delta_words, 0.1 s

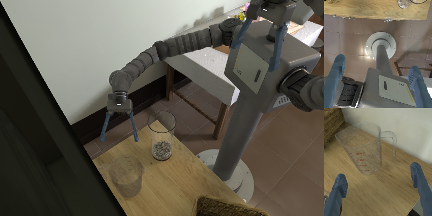R -172 749 523, 2 50 -87, -100 0 -3, 124. L 271 377 563, 0 100 0, -56 0 83, 124. Camera 877, 0 73 68, 100 0 0

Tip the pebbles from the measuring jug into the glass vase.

R left 18 up 24 away 23 tipaway 0
